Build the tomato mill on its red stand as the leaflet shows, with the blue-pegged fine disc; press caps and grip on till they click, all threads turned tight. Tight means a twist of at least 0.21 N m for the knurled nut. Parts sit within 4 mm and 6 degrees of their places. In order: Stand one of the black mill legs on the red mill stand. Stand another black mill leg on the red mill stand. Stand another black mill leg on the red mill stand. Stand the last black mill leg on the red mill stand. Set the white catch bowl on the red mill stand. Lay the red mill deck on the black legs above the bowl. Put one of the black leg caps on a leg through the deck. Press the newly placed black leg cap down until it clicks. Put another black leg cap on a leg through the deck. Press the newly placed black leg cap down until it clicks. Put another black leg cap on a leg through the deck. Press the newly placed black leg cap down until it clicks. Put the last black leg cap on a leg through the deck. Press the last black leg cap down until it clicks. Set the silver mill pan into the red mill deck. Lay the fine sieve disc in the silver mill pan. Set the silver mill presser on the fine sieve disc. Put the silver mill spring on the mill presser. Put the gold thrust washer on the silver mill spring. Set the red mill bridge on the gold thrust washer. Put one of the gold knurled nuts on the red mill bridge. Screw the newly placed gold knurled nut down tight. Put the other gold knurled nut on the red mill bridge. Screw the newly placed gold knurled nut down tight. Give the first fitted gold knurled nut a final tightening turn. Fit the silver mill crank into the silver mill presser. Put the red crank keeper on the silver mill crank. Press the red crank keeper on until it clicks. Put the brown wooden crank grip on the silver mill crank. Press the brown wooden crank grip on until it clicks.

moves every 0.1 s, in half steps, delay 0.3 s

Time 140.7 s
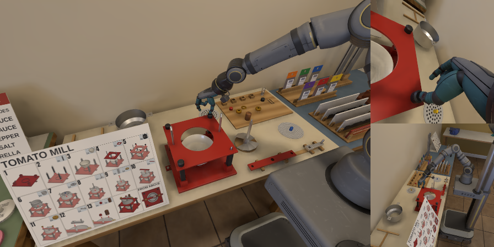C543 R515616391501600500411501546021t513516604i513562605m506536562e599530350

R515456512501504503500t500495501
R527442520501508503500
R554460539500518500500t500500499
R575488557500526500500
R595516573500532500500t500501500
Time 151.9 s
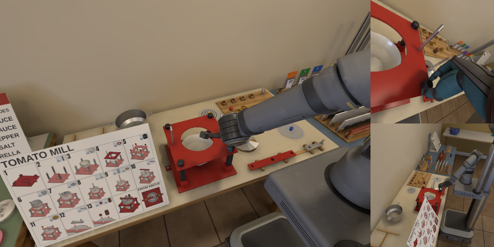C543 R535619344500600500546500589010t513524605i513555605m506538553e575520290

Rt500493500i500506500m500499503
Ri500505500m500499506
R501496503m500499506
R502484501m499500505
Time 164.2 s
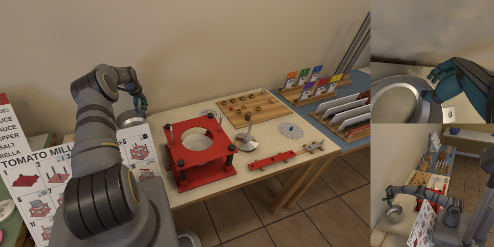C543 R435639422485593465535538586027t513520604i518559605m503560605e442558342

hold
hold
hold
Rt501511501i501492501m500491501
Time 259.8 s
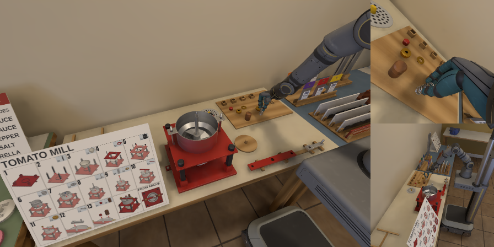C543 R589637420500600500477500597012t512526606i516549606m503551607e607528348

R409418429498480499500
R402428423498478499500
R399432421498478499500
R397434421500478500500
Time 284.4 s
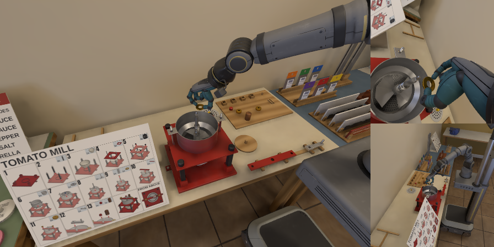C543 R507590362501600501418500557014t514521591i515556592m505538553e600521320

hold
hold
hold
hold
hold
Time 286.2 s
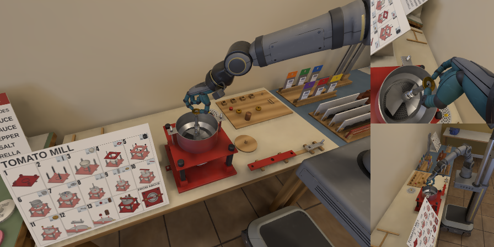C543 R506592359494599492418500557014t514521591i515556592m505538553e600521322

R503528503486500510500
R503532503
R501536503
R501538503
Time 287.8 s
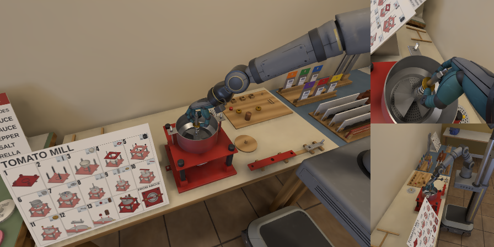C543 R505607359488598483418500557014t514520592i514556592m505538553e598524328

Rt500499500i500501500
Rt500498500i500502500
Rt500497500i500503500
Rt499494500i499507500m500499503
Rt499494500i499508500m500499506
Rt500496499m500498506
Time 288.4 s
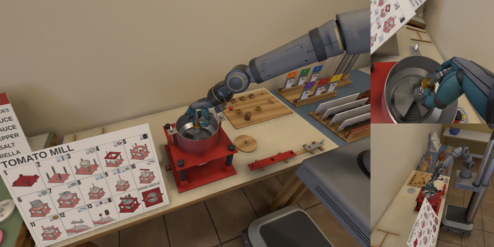C543 R505606359488598483418500557016t514519592i514557592m505538553e598524328

Rm500500506
R505494504500502500500t500500499
R518476509501508498500
R534454512503516497500m500500502
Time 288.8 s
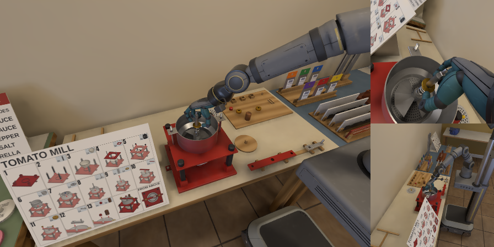C543 R505606359488598483418500557025t513513591i513565592m505536559e598524328

R551432518505524493500
R559424519505528493500
R555430520505526493500
R543444517504520495500
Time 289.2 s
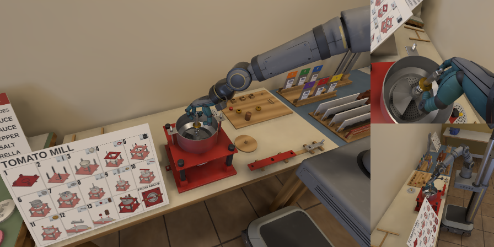C543 R508603360488598484420500561025t513513590i513565592m505537562e601521324

R526466511
hold
hold
hold
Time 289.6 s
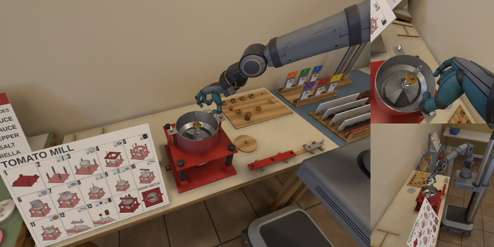C543 R516592363489599488429501570025t513513590i513565592m505537563e607517319

hold
Ri500501500
Rt501498504i500504505m500500505
Rt502491511i501512511m499505521
Rt502483513i502519512m498526538
Rt500481509i504518507m499546536
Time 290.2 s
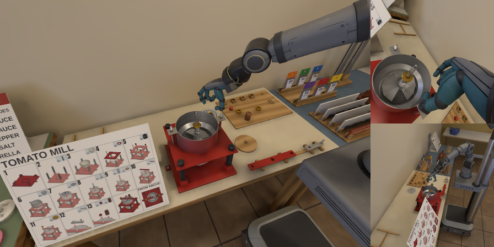C543 R517591363490599489430501571026t513513590i513566592m505536563e608516319

Rt499485503i503507502m500543521
Rt498492500i502503500m499528506
Rm499515500
hold
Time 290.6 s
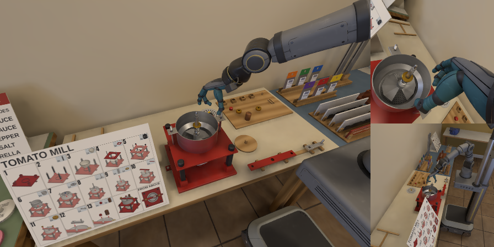C543 R517591363490599489430501571070t515495604i516588604m504567604e608516319

hold
B495495500
B485486499
B473476499
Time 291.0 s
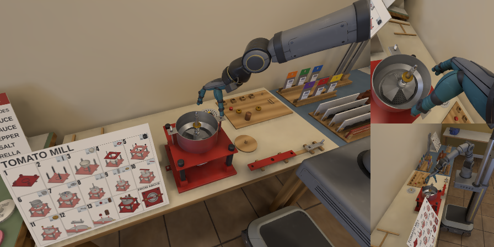C543 R517591363490599489430501571081t513490603i517587605m503588606e608516319

R510494497 B464467498
B458461498
B456459498
B457461498
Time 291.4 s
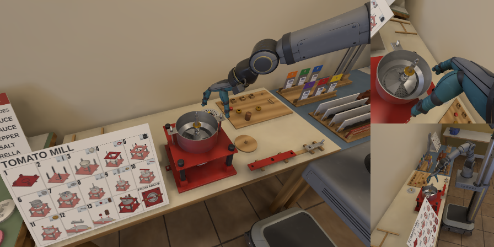C543 R526591359490599489430501571081t513490603i517587605m503589605e619516313

B462466498
B471474499
B482484499
hold
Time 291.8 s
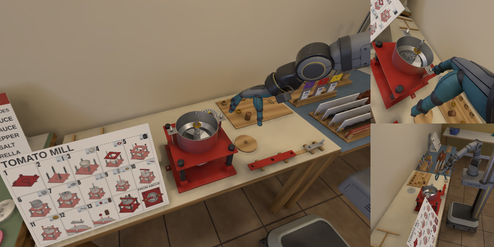C543 R548591348490599489431501572081t513490603i517587605m503589605e639516301

hold
hold
hold
hold
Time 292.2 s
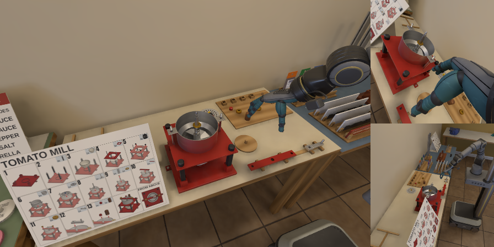C543 R555591344490599489431501572081t513490603i517587605m503589605e645516298

hold
hold
hold
hold
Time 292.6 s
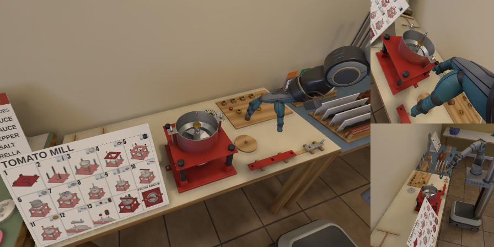C543 R555591344490599489431501572081t513490603i517587605m503589605e645516298

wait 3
R511516504501504498500t500510501i500495501m500495500
R521538507501510498500t500515501i500489501m500489500
R536568512504518495500t500515501i500490500m500488500
R545592516504522495500t500512500i500494499m500488500
R555608519505526493500t499506500i500493499m500488500
R559616520505528491500t499506500i500491500m500490500
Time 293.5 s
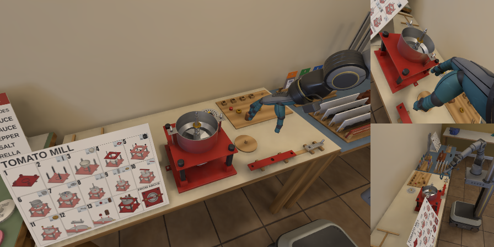C543 R557596344490599490434501575063t513503605i517577606m503580605e644517298

R560620521507530492500t500504500i500496500m500495500
R560620521507532492500i500496500m500497500
R562620523507532492500t500503500
R562618523507530492500t501511499i500493499m500496499
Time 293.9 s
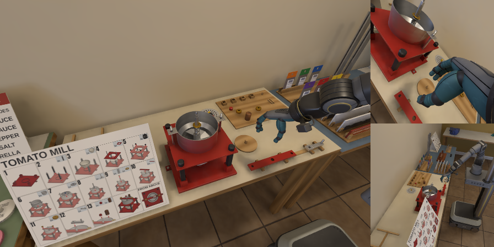C543 R565614347494600493446502584046t512510605i517569606m503568605e637520293

R556610521507528492500t500501500i500499500m500499500
R551598518506524494500t500498500
R540578514504520495500
R530556510503514497500m500501500
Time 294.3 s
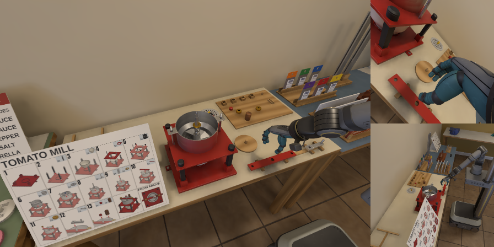C543 R575633350497600497460501592035t513517604i517565605m503565605e626530287

R518534508
hold
R505506504500502500500
hold
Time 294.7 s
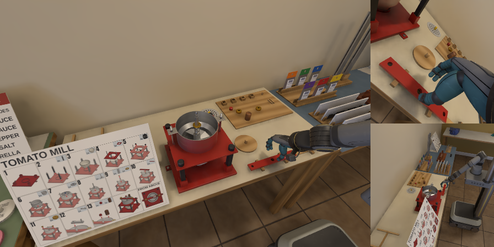C543 R580643352500600500469500595041t513513604i517567606m503566605e620538283

R502500501
hold
R502508501
R503524499
R503538499
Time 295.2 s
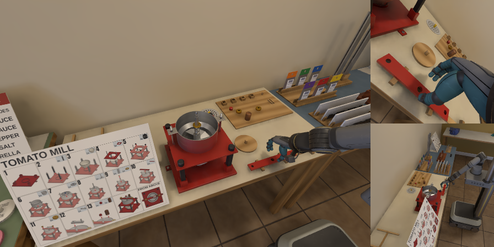C543 R581644352500600500470500595042t513512604i517567606m503567605e619539283

R503542499501502498500
R502536501
R501526503
R499516502
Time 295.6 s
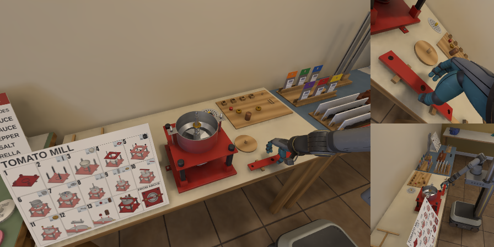C543 R581649352500600500470500595042t513512604i517567606m503567605e617543283

hold
R502502501
hold
hold
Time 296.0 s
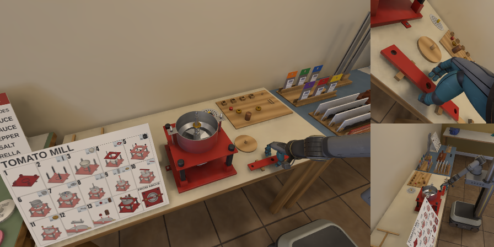C543 R581652352501600500471500596042t513512604i517567606m503567605e616546283

hold
Rt501510500i501494500m500495500
hold
Rt501509500i500494500m500495500
Ri500494500m500495500
Rt500503500m500495500
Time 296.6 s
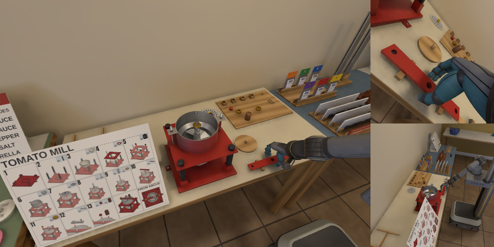C543 R581652352501600500471500596035t513516605i518564606m503564605e616546283

Rt500504500i500495500
Rt501506499i499493499m500494500
Ri499492498m500494499
Rt500506499m501493498
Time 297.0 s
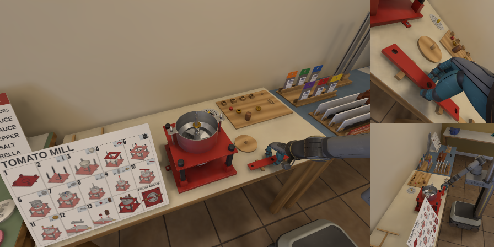C543 R581652352501600500471500596025t514521605i518559606m503559606e616546283

Rm501493497
hold
hold
R502486505
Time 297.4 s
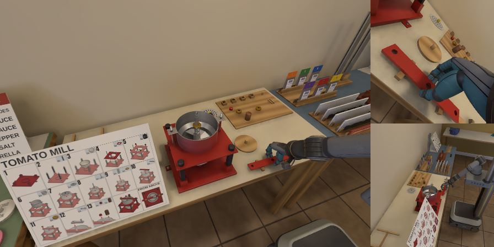C543 R581652352501600500471500596024t514520605i517556605m504556605e616546283

R504468508
R507440515
R509414522
R513388530
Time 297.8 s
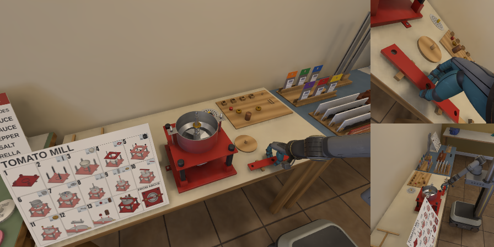C543 R581651352501600500471500596024t514519606i517556605m504556605e616545283

R516374533
R519364538
R519360538
R518360540500498500500
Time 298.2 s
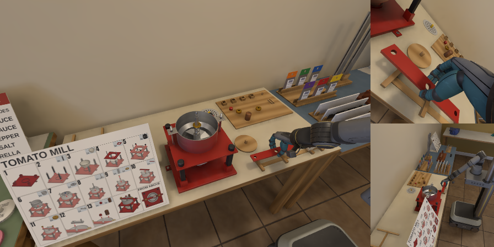C543 R583636356500600500471500596024t514519606i517556605m504555605e624533285

R519360538
R519360538
R519360538
R519370538
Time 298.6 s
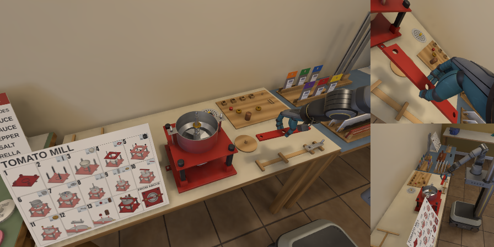C543 R585614362500600500470500595024t514519606i517556605m504555605e637521289

R517382536
R514406528
R510430520
R506456513
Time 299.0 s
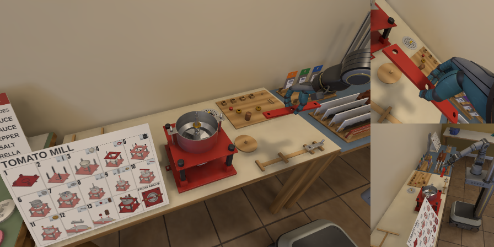C543 R588593367500600500470500595024t514519606i517556605m504555605e649514292

hold
hold
hold
hold
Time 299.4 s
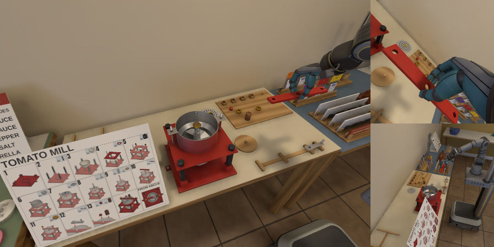C543 R589584370500600500470500595024t514519606i517556605m504555605e653513294

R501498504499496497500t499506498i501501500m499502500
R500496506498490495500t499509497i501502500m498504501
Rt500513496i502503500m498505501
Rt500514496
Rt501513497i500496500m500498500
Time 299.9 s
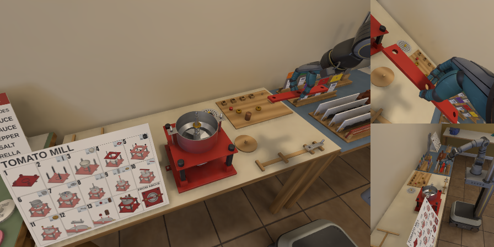C543 R589584370501600500468501595025t513520605i518558605m503558605e653513294

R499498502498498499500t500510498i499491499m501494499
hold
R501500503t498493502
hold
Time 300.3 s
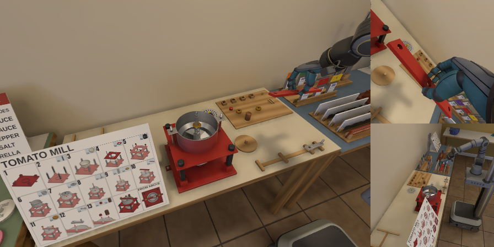C543 R589583370503600499465502594017t513530603i519559606m502560606e653513294

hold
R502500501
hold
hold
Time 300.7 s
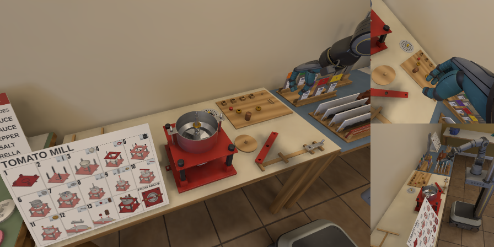C543 R589583370503600499465502594017t512525604i518553605m503556605e653513295

R499520502499494502500t501496500i500506501m500503500
R497546501499486502500t501490500i500512501m500509500
R494582500499476504500t501489500i500513500m500510500
R492608497499468504500
R491626497498464506500
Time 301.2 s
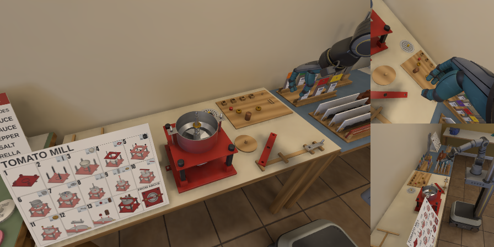C543 R588586370503600499463502593026t512520605i518558606m503559605e652513295

R491636497498462506500
R490642499498460506500
R490644499498458506500
R490642499498458506500
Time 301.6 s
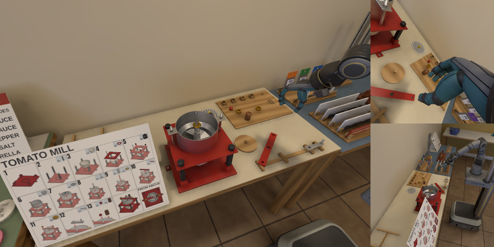C543 R587604370501600498446502584042t512512604i518567605m503566605e647516300

R489638496497460508500
R487626495495462509500
R487612495495466509500
R489588496497472508500
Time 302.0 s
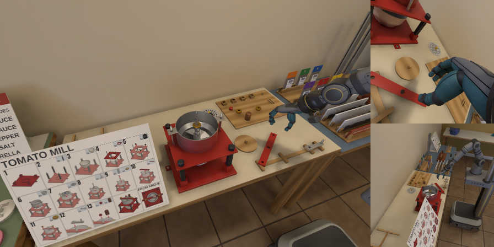C543 R585627369501600497429502570042t512512604i518567605m503566605e645522318

R492566497498480506500
R496540499499488504500
hold
R500508500499496502500
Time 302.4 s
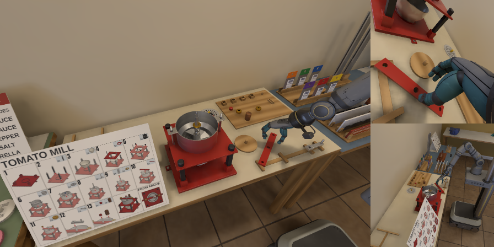C543 R583643369498600495418501558042t512512604i518567605m503566605e647533335

hold
hold
hold
R503516499502500505500
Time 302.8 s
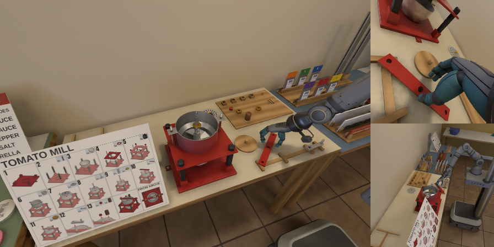C543 R583646369497600495417500555042t512512604i518567605m503566605e648535338

R503532499505502510500
R503544499
R503542499
R502532501
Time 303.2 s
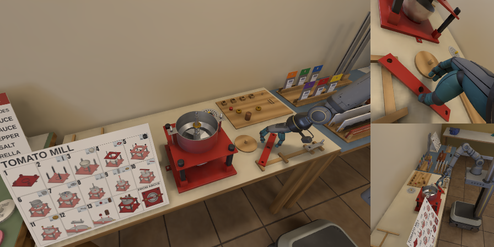C543 R583648368495600496417498555042t512512604i518567605m503566605e648537339

R502520501502500501500
R502510501
hold
hold
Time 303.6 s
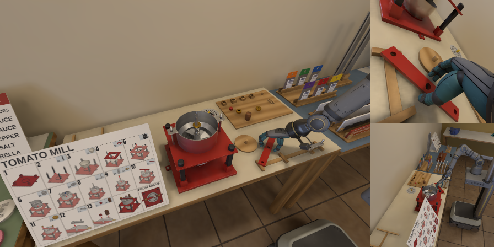C543 R583654368493600497417495556042t512512604i518567605m503566605e647541342

R500500500
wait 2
Rt502510500i500496500m500495500
hold
Rt501509500i500496501m500495500
Ri500496501m500495500
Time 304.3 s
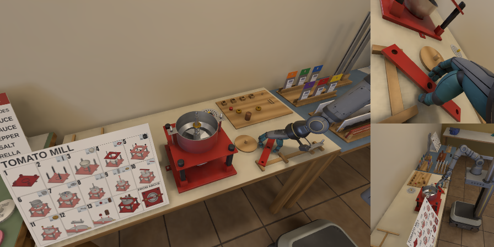C543 R583654368493600498417495555042t512512605i518567605m503566605e647542342

Rt500504500i500495500m500495500
Rt500505500i500494500
Rt501507499m501494499
Rt500506499i499494499m501494499
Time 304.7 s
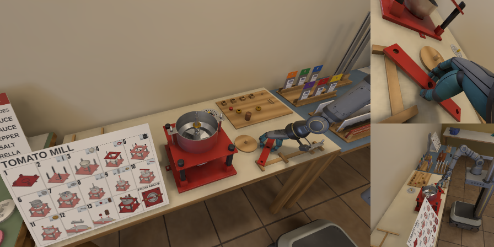C543 R583654368493600498417495555027t514521605i518561606m503560605e647542342

Rt500505499i499493498m501493498
Rt499504499i499493498m501493498
Rt499504499i499492498m500492497
hold
hold
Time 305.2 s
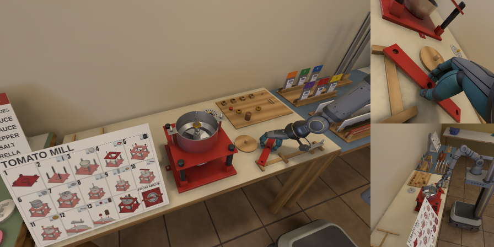C543 R583654368493600498417495555024t514520605i517557605m504557605e647542342

hold
hold
hold
hold
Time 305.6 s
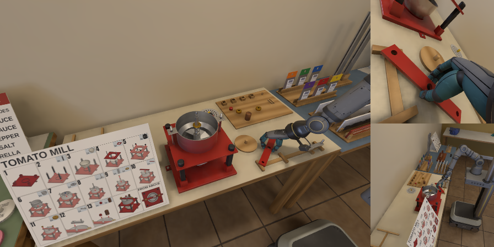C543 R583654368493600498417495555024t513518605i517555605m504554605e647542342

R503490499
R503478499
R502462501500502500500
R502448501500506500500
R504426501498510499500
R506406502499516497500
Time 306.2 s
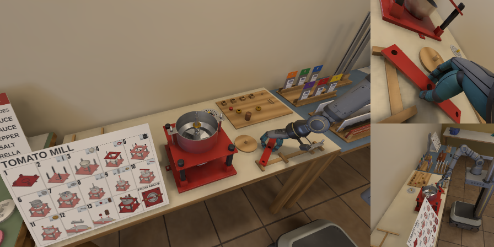C543 R583652368493600498417495556024t513518605i517554605m504554605e648540341

R509386503499524496500
R511372504498532493500
R513366505498538493500
R511364506498540495500
